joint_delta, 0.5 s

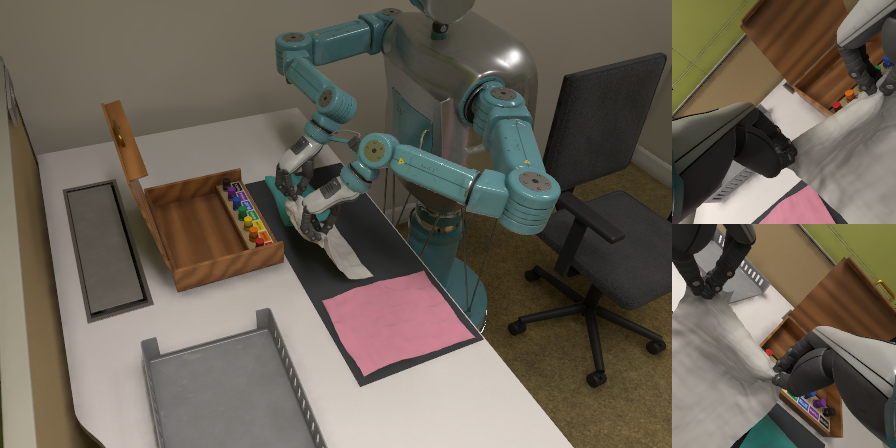R joints 101 -3 -88 90 -129 89 -91, 520 113 152, 1 4 -100, 100 7 1, 0, tips 15 41 123, 22 51 125, 4 51 124. L joints 102 67 -85 123 62 -69 57, 532 267 169, 1 -4 -100, -100 7 -2, 0, tips 12 -39 122, 21 -43 123, 4 -51 122. Torso joints 199. Base. Camera 917 1073 955, -35 -67 -65, -90 42 5

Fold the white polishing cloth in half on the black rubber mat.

R582492515426583476440500t504527487i497480489m501492496 L566459512430572464451500t506476489i497516490m500505498
